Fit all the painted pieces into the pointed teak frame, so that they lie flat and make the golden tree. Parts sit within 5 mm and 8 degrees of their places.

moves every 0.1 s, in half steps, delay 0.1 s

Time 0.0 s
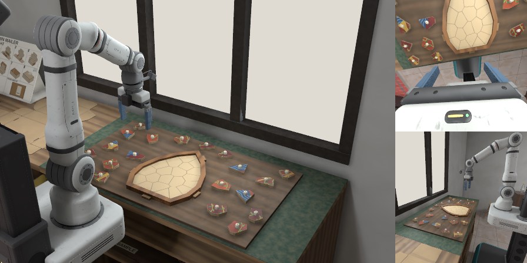C529 R447702631500600501580501440110e411598559

hold
B503500506
B511500520
B518501537
R501502504 B521500546
B516500541
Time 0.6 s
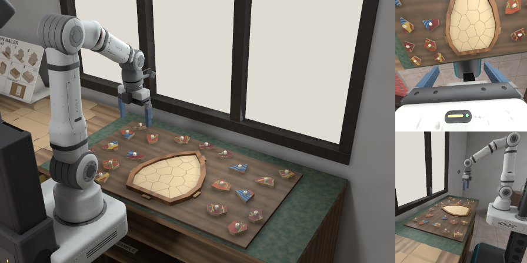C529 R446702637500600501582501443110e413598562

hold
hold
hold
hold
hold
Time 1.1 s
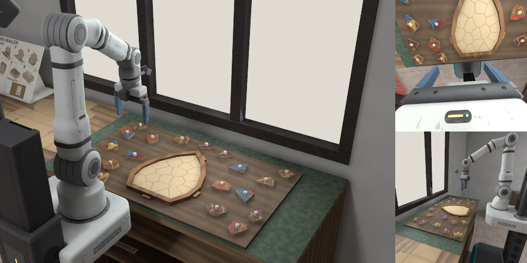C529 R443702641500600501585501447110e415598566

hold
hold
hold
hold
R506500500500500500460 B500500500
R517500498500498500460
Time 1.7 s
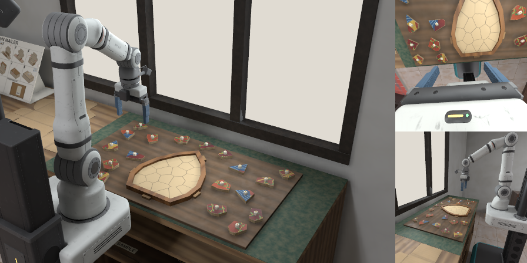C529 R443702641500600501585501447110e415598566

R546500500500496500460
R577500500500494500460
R608500500500490500460
R625500498500488500460
R635502497500488500460
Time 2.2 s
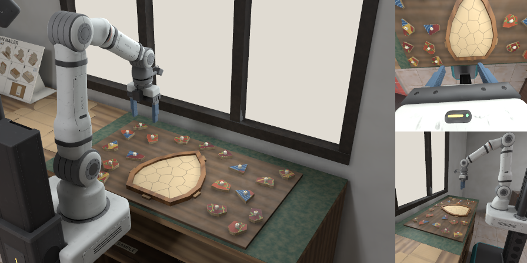C529 R457702641499600501587501451074e418598571

R638506495499488498461
R640516496499488498500
R639530498501488498500
R639556498500488500500
R639578498501486498500
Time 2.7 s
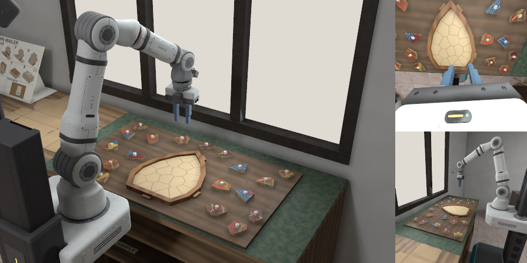C529 R491704640499600501592501461029e434603582

R637594497501486498500
R637600497501488498500
R637604497501488498500
R637604499501488498500
R637604499501486498500
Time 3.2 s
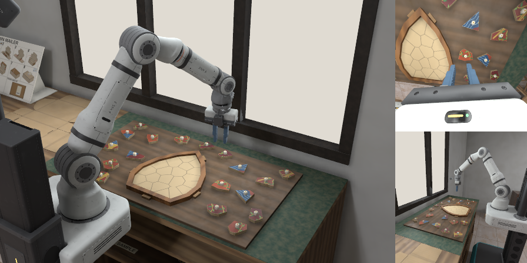C529 R526726639499600501596501471026e463619595

R635602497501488498500
R631604498499488498500
R620600499501488498500
R593590500501490498500
R564572500
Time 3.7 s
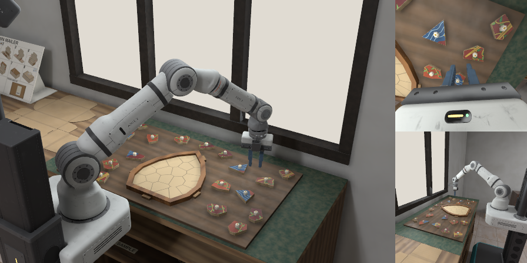C529 R559751639499600501598501482026e489648601

R531546500
R512524501501498498500
hold
hold
R499500502
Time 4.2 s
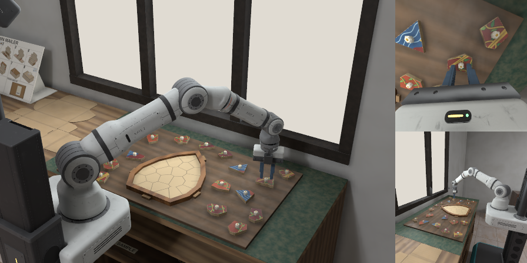C529 R568762638500600501599500484026e495661602

hold
hold
R500506500
R500514500
R500516500
R500514500501500498480
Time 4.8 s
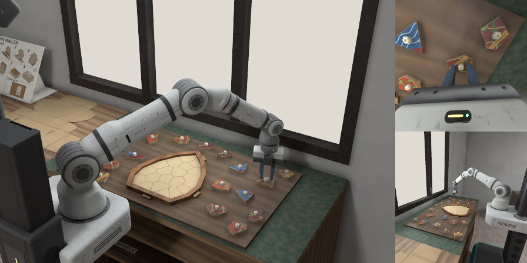C529 R568764639500600501599500484026e496662602

hold
hold
hold
hold
hold
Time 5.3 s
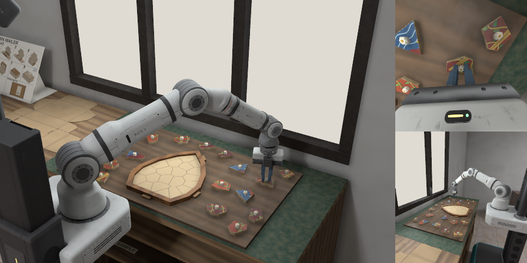C529 R568766639501600501599499484013e496662602

R500498500
R500492500
R498480501500502500500
R486458507500512500500
R471442517500528500500
R447444529498550499500
R425462540498570499500
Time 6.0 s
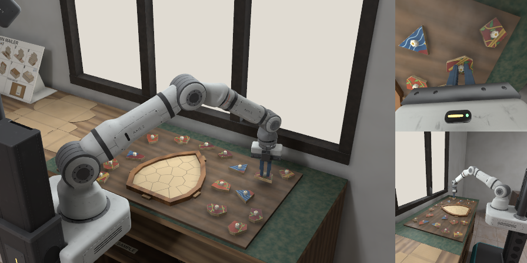C529 R566758640501600501597499476013e493657602

R407482548500586500500
R400492550499594502500
R397498551499596502500
R397500553500596500500
R397498553500596500500
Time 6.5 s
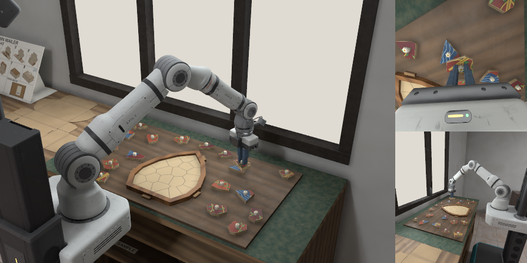C529 R543754652501600500557499418013e481643609

R397498551502598501500
R397498551502598501500
R397498553500598500500
R397498553500596500500
R399500552502596501500
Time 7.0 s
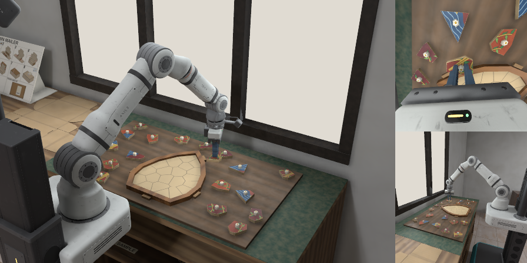C529 R517753665500600500476500403013e467636616

R404502549502592501500
R412506545502584501500
R433518534500564500500
R455528521500544500500
R478526511500522500500
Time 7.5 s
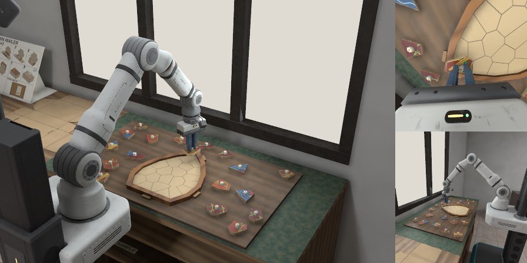C529 R495755677500600500417500444013e456633623

R491516504502508501500
R498508501
hold
hold
hold
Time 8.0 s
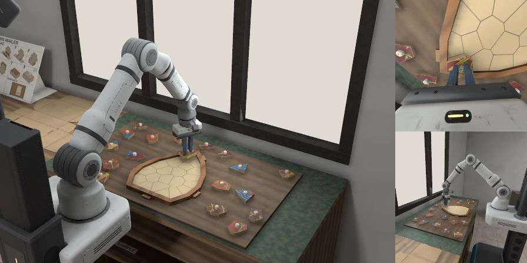C529 R492759679500600501412500453013e456635625

R501498498
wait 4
R501500498500502500500
R502506499
R502510501
R500512500
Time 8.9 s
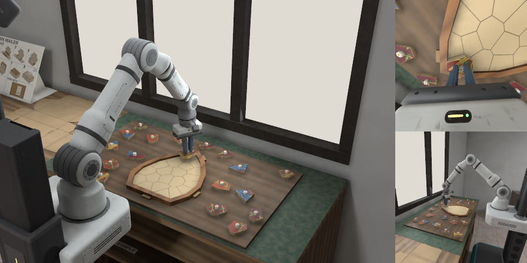C529 R492759679500600501411500453013e456636625

R500510500
R500510500
R499510502
R499510502
R499506502
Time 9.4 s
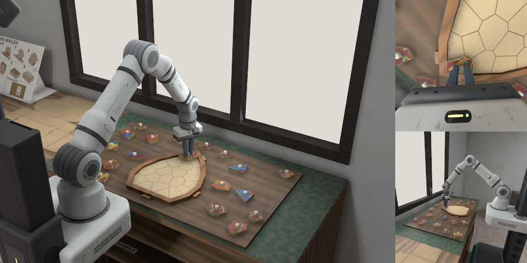C529 R492762679500600501411500453013e457637626

hold
hold
R500500500
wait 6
R500500500500502500513
hold
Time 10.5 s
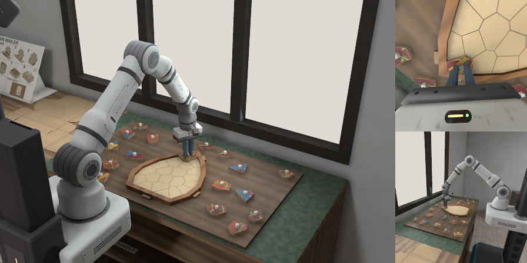C529 R492763679500600501411500454013e457638627

hold
R500500500
R500496500
R499488502
R494472509500498500500
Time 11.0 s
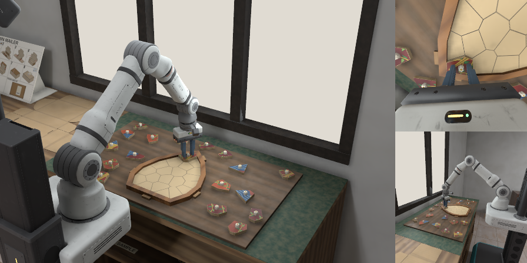C529 R492763679500600501411500454026e457638627

R482454520500494500500
R464452542500490500500
R445464568500486500500
R427484588498482499500
R415494602500478500500
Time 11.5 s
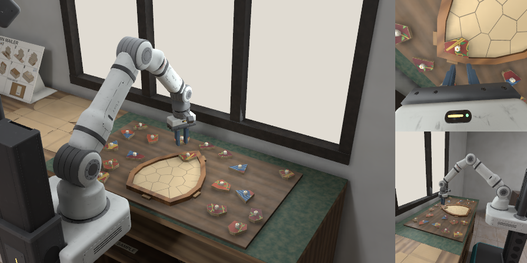C529 R484754690500600501415500447026e451635628

R410500604500478500500
R410500606500478500500
R409502608500478500500
R409500608502476501500
R410502606502476501500
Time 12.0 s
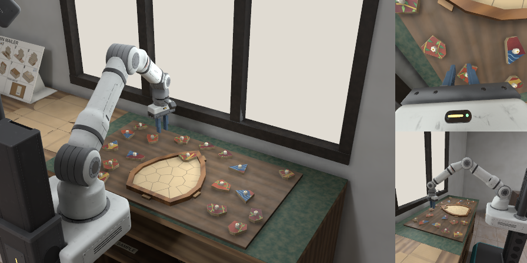C529 R461754717500600500427500432026e439645641

R410500606502478501500
R413506603500478500500
R418510596500480500500
R434522578502484501500
R454532556502488501500
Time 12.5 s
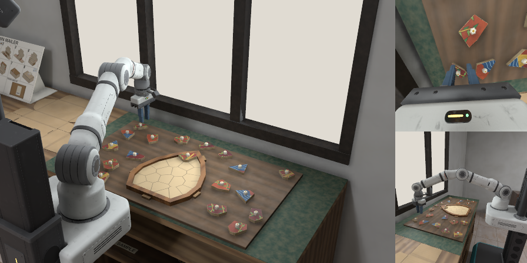C529 R440755742500600500441500419026e427667654

R475532533
R488524515
R497510505
hold
hold
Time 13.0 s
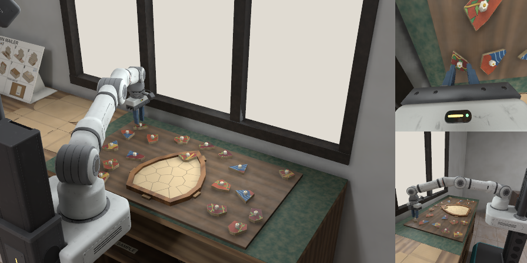C529 R435761749500600500445500417026e423683658

R500500500
hold
R500502500
R502512501500502500500
R503520503500504500500
R503522503
R501518502502502501480
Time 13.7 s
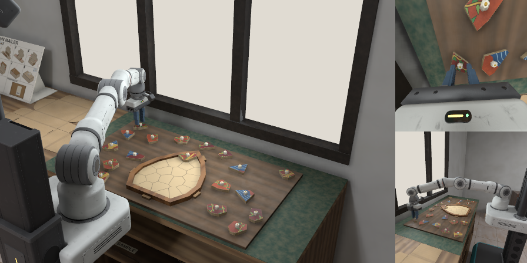C529 R435763749500600500444500417026e424686659

R500510500
R500504500500500500500
hold
hold
hold
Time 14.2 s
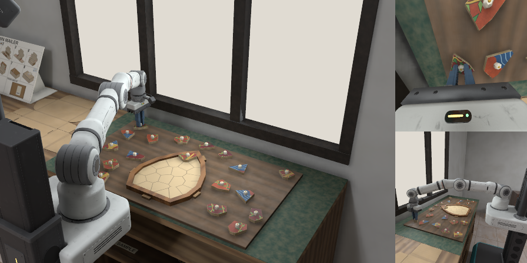C529 R435765749500600501443500418013e424688659

R500498500
R500492500
R503480497500498500500
R510460486500492500500
R522442471500484500500
R543434447500468500500
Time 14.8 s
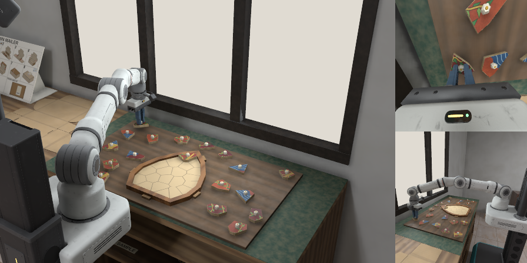C529 R437760748500600501446501416013e424683658

R564442424500454500500
R579464405498444501500
R586484397498440501500
R587496391498438499500
R587496391498436499500
